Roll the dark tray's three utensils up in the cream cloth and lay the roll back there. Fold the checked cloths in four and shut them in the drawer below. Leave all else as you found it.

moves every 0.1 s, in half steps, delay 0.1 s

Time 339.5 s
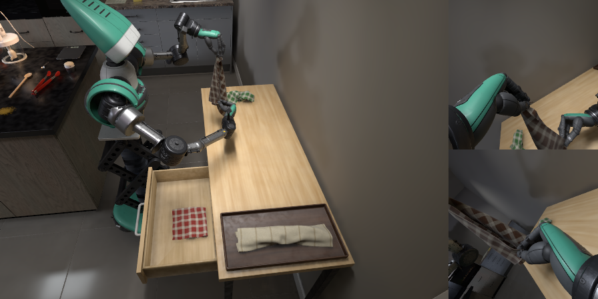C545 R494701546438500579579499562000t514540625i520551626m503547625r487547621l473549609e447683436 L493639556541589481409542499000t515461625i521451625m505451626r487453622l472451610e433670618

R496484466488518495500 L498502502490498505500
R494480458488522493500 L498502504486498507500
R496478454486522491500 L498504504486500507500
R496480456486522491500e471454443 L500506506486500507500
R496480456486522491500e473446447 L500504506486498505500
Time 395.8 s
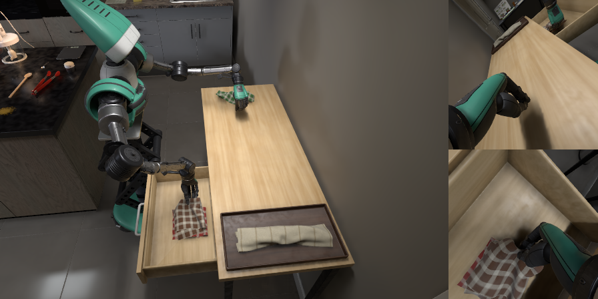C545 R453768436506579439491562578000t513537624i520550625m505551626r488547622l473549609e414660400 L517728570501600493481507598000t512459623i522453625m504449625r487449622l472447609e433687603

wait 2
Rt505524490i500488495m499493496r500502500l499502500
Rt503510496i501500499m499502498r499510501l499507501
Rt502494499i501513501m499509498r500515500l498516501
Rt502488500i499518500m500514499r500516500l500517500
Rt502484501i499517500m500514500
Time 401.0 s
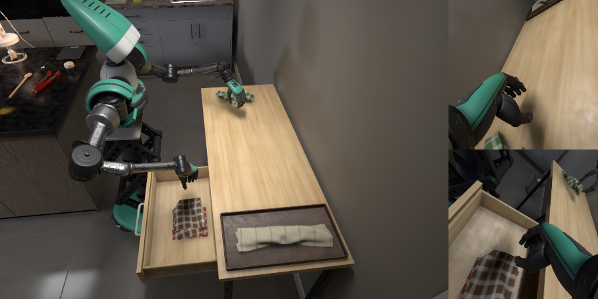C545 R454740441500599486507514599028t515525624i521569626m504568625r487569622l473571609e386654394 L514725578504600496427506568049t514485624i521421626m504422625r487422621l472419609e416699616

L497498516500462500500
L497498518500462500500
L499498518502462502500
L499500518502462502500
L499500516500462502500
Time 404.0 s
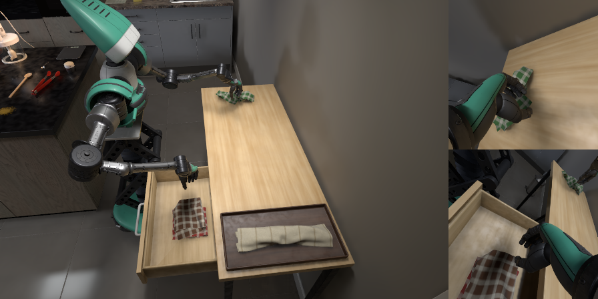C545 R454740441500599486507514599028t515525624i521569626m504568625r487569622l473571609e386654394 L515727601496600500423497437033t515476625i521428626m504427625r487427621l472426609e418703608

L513500511496532508500t500495499i500504499
L510502509496532508500t500499500i500502500m500502500
L511500511498532508500i500501500m500503500
L511502511499534510500
L511502511499534510500t500501500
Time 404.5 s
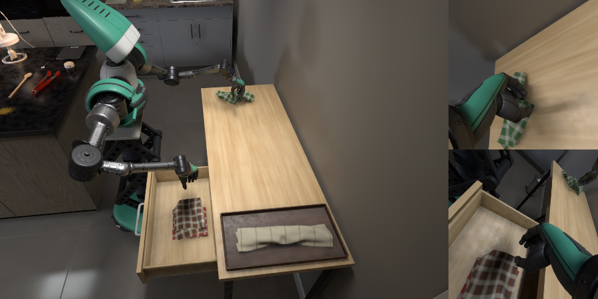C545 R454740441500599486507514599028t515525624i521569626m504568625r487569622l473571609e386654394 L518728604487599500408488462027t515474625i521432626m504431625r487431621l472429609e420699611

L510502509498532508500
L508504508498532508500
L508504508499532510500
L508504508499532510500
L508504508496532508500
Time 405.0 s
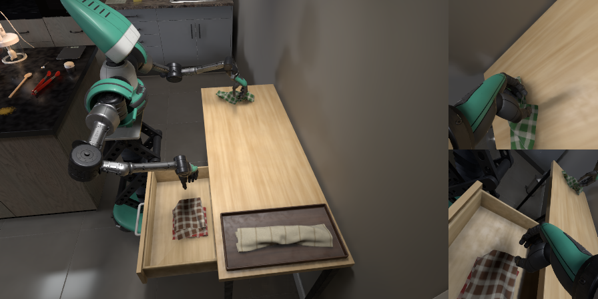C545 R454740441500599486507514599028t515525624i521569626m504568625r487569622l473571609e386654394 L520729607479598504403479490028t515475625i521432626m504432625r487431621l472429609e424694612

L506504508496532508500
L504504508499532510500
L504504508499534510500
L504506508499534510500
L502506508498532508500
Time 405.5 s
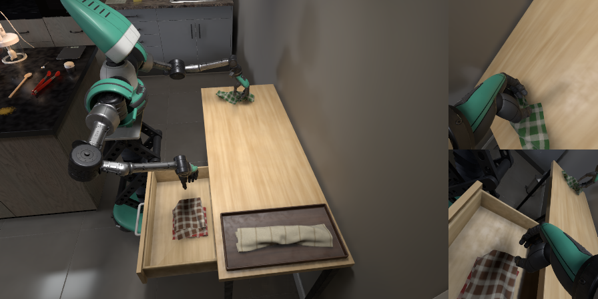C545 R454740441500599486507514599028t515525624i521569626m504568625r487569622l473571609e386654394 L521730609472596509406471519028t515475625i521432626m504432625r487431621l472429609e429689610

L502506506498532508500
L500508506501532510500
L502508506502532508500
L500512506504532508500
L500516504506534508500
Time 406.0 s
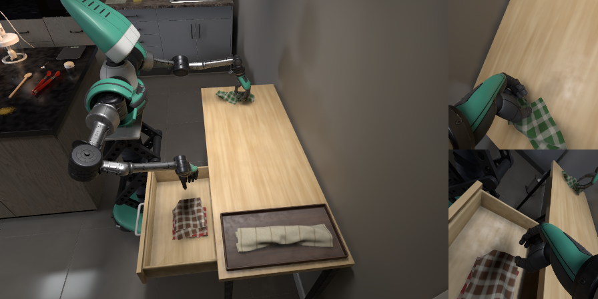C545 R454740441500599486507514599028t515525624i521569626m504568625r487569622l473571609e386654394 L521732611468593517418464545028t515475625i521432626m504432625r487431621l472429609e435681607

L500520504506534506500
L502522504506532506500
L498522504506530506500e539432446
L496512500504520504500e530444456
Le513474481
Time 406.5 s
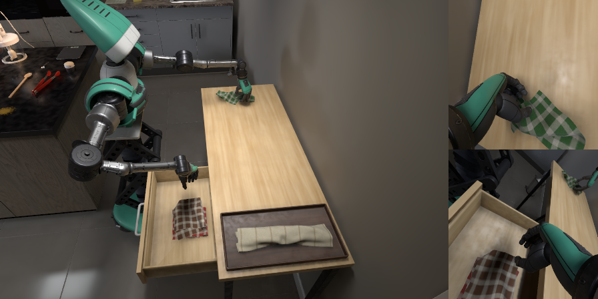C545 R454740441500599485507515599028t515525624i521569626m504568625r487569622l473571609e386654394 L521737612469590531436456563028t515475625i521432626m504432625r487431621l472429609e443670597

Re498508500 L498502502
L500500504500500500500
hold
hold
L502498498496496496500t500502500i500498500m500498500r500498500l500498500e482546533
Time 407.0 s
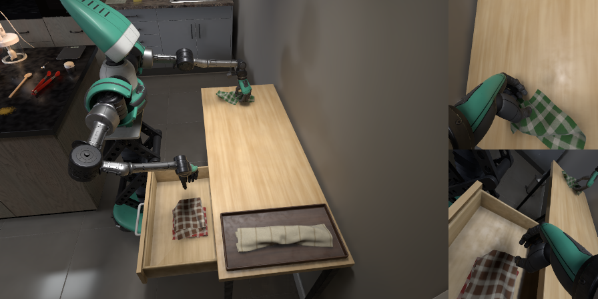C545 R454740441500599486507514599028t515525624i521569626m504568625r487569622l473571609e386654394 L521738613469590532437456564028t515475625i521432626m504432625r487431621l472429609e444666595

L494494498492494492500t500508500i500492500m500492500r500492500l500492500
L480494497487492489500t500510500i500490500m500490500r500490500l500491500
L478488499485490485500l500493500
L480492499483488483500
L484494499483488483500
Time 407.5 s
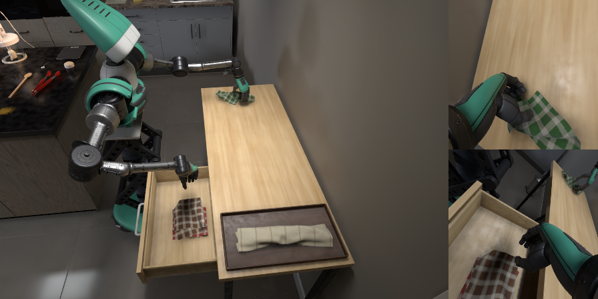C545 R454740441500599486507514599028t515525624i521569626m504568625r487569622l473571609e386655394 L519736612477595522430468563047t515484625i521422626m504422625r487422621l472420609e434683608

L484496501483488483500
L486496503483488483500
L486498505483488483500
L486500503483488483500
L488510505487488485500
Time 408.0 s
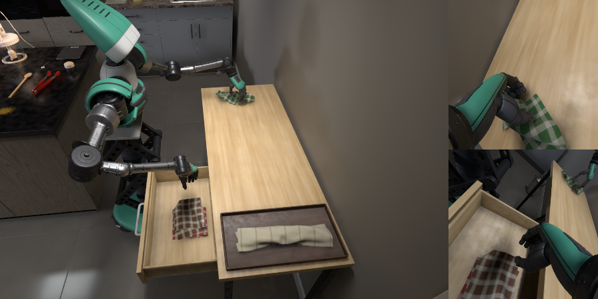C545 R454740441500599486507514599028t515525624i521569626m504568625r487569622l473571609e386655394 L516735612492599507419489558048t515485625i521421626m504422625r487421621l472420609e421694616

L490520503491490488500
L494528502494492492500
L496528502496494496500
L498522502
L500516500
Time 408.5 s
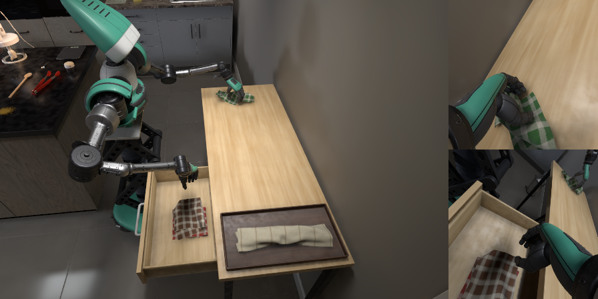C545 R454740441500599486507514599028t515525624i521569626m504568625r487569622l473571609e386655394 L514740612499600500415499553048t515485625i521421626m504422625r487421621l472420609e413700617

hold
L500502500500500498500
hold
hold
L500500500
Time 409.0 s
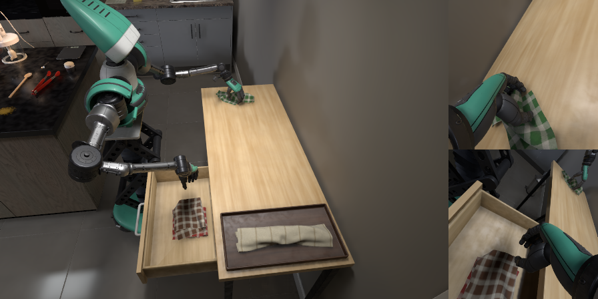C545 R454740441500599486507514599028t515525624i521569626m504568625r487569622l473571609e386655394 L514742612500600500415500552048t515485625i521421626m504422625r487421621l472420609e413701617

L500502500
L500504500
L500504500
L498506500
hold
hold
L500506500r501500500
Lt501500500
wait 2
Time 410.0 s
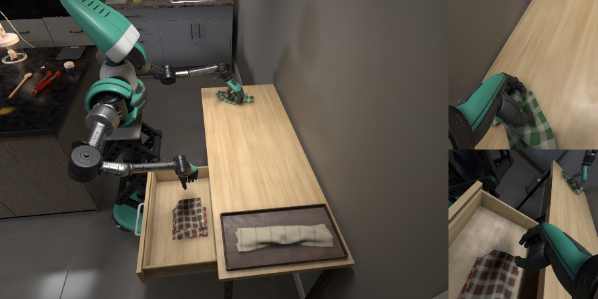C545 R454740441500599486507514599028t515525624i521569626m504568625r487569622l473571609e386655394 L514743612500600500415500552048t515485624i521421626m504422625r488421621l472420609e413701617

Lt500496500i500505500m500504500r499504500l500504500
Lt500495500i500506500m500505500r499505500l500505500
Lm500505500
Lt500495500i500506500m500505500r500505500l500505500
Li500506500m500505500r500505500l500505500
Lt500495500i500506500m500505500r500505500l500505500
Li500506500m500505500r500505500l501505500
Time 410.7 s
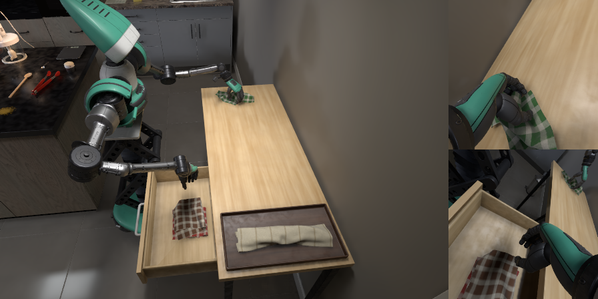C545 R454740441500599486507514599028t515525624i521569626m504568625r487569622l473571609e386655394 L514743612500600500415500552038t514482624i521430626m504429625r487428621l472427609e413701617

Lt501495500i500506500m500505500r500505500l501505500
Lt501494500i500506500m500505500r500505500l500505500
Lt501494500i500506500m500505500r500505500l500505500
Lt500493500i500506500m500505500r500505500l500505500
Lt500493500i500507500m500505500r500505500l500506500
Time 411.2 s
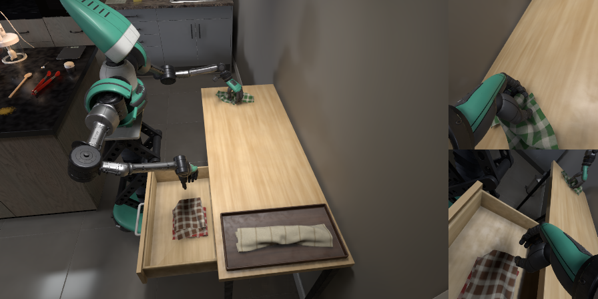C545 R454740441500599486507514599028t515525624i521569626m504568625r487569622l473571609e386655394 L514742612500600500415500552026t515479625i521439626m504436625r487435621l472434609e413701617

Lt500493500i500507500m500506500r500505500l500505500
L500506500t500492500i500507500m500506500r500505500l500506500
Lt500492500i500507499m500506500r500505500l500506500
Lt501492499i500507498m500506499r500505500l500506500
Lt501491499m500507499r500505500l500506500
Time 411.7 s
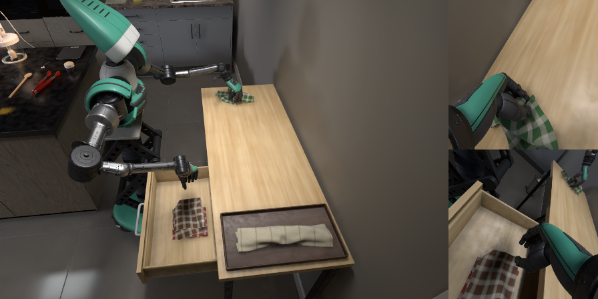C545 R454740441500599486507514599028t515525624i521569626m504568625r487569622l473571609e386655394 L514742612500600500415500552010t514472625i521448626m504444626r487443622l472443609e413701617

L500506500t501496499m500506499r500505500l500506500
Lm500506500r500505500
Lt501490497i499503499m501503498r500506500
Lt502480494i499508497m501504497
Lt503471489i498513494m501506495
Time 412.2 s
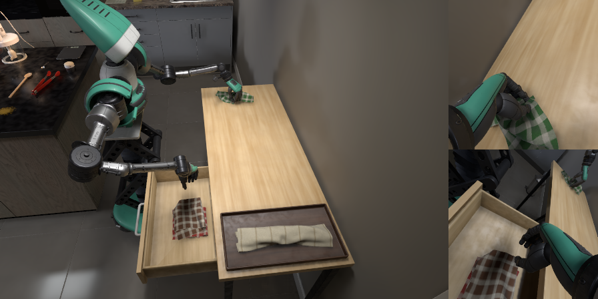C545 R454740441500599486507514599028t515525624i521569626m504568625r487569622l473571609e386655394 L514742612500600500415500552003t515469625i521451625m504450626r487450622l472451610e413701617

Lt502471489
Lt502472489i497514494m501508496
L500506500
Lm500507497
Lt501473489m500508497
hold
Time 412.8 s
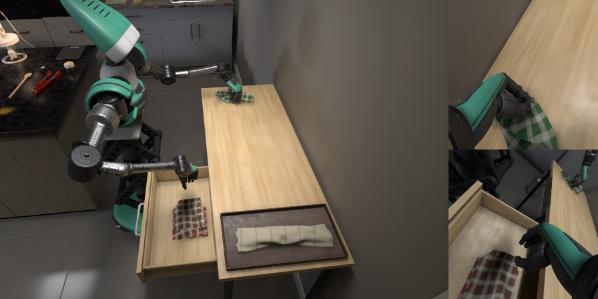C545 R454740441500599486507514599028t515525624i521569626m504568625r487569622l473571609e386655394 L514743612500600500415500552000t517465624i525452625m504450625r487453622l472451610e413701617

hold
hold
hold
hold
hold
Lt501472488
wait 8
L500496498
L498492496
L500480494
L500472494m500508496
L500464494
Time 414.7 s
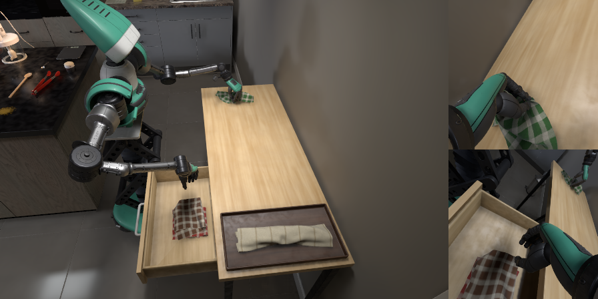C545 R454740441500599486507514599028t515525624i521569626m504568625r487569622l473571609e386655394 L514741611500600500415500552000t517465625i525452625m505451626r487453622l472451610e413701617

L500466492
L500466492t502473489
L500468494
L500474496
L502480496
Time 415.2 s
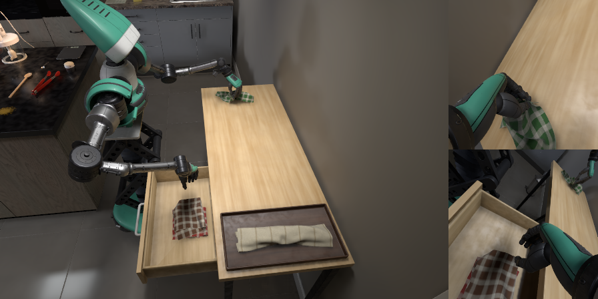C545 R454740441500599486507514599028t515525624i521569626m504568625r487569622l473571609e386655394 L514732610500600500415500552000t516463624i525452625m504452625r487453622l472451610e413699618

Li494515493
hold
hold
L498500500
hold
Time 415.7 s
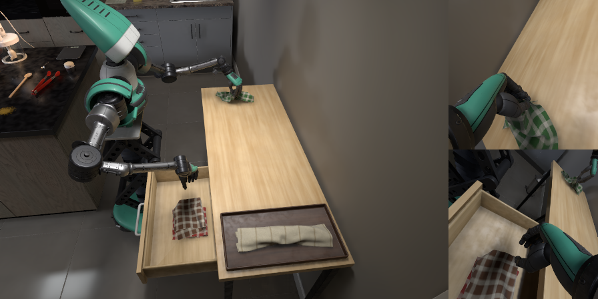C545 R454740441500599486507514599028t515525624i521569626m504568625r487569622l473571609e386655394 L514730609500600500415500552000t515462624i523450626m504452625r487453622l472451610e414699618

hold
Re506490500 Le500500500
Re510482499
Re512478499 Le498496498
Re510480501
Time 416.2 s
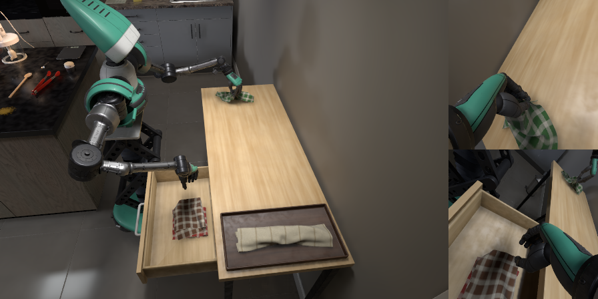C545 R453740441499599486506514599028t515525624i521569626m504568625r487569622l473571609e387653394 L514730609500600500415500552000t515462624i523450626m504452625r487453622l472451610e414698618

Re510484501
Re508480502
hold
Re510480501
hold
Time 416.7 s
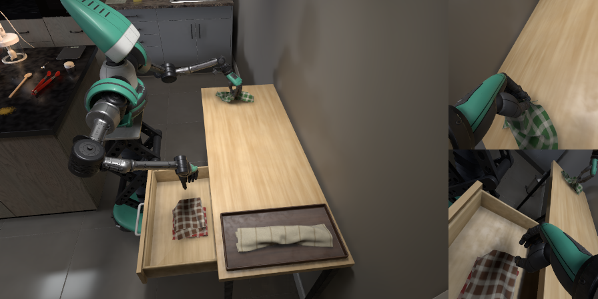C545 R454740441499599486506514599028t515525624i521569626m504568625r487569622l473571609e389649394 L514730609500600500415500552000t515462624i523450626m504452625r487453622l472451610e414699618

Re516480503
R500500500
Re514480503
Re514478503
Re514478503
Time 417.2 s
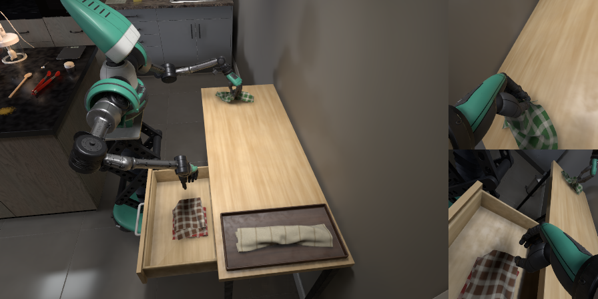C545 R454740441500599485506515599028t515525624i521569626m504568625r487569622l473571609e392644395 L514730609500600500415500552000t515462624i523450626m504452625r487453622l472451610e414699618

Re512480503
Re516478505
Re520474507
R502496500502502502500t500499500i500501500m500501500r500501500l500501500 L500496500
R506490502504508504500 L500486498496498500500
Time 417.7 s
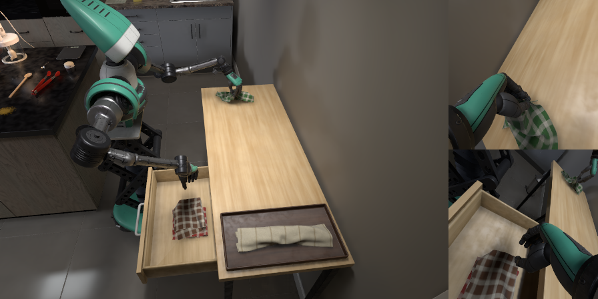C545 R454740441500599485506515599028t515525624i521569626m504568625r487569622l473571609e396638396 L514730609500600500415500552000t515462624i523450626m504452625r487453622l472451610e414699618

R512480503508514508500 L500474496494496500500
R518472503511520511500 L500462494490496501500
R522468505511524513500 L500456494488494501500
R524468507511526515500 L500452492488494501500
R524468509513526515500 L497452490488494501500
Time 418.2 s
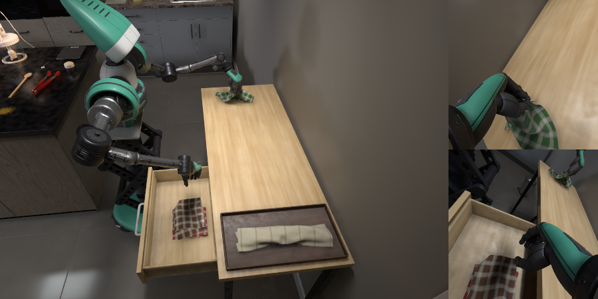C545 R456735442492599492517509598030t515525624i521570626m504569625r487570622l473571609e397638396 L514724608500600495414503550000t515462624i523450626m504452625r487453622l472451610e414698619

R523468511513526515500 L497452488488494501500
R523468511513526515500 L497452488488494501500
R523470511513526515500 L495450486488494501500
R523472511513526515500 L495450486488494501500
R523472513513526513500 L495452486488494501500
